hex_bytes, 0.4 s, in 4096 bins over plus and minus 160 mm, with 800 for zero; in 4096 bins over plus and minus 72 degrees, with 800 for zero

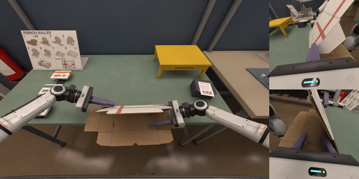R 91 559 256, -89 45 0, 0 0 100, 64. L -121 485 307, 93 37 0, 0 0 -100, 0. Base. Head 0 50. Camera 578, 0 76 65, 100 0 0

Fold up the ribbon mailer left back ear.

80080080080080080080084C7247DE80C7F9805FFA800800800800800
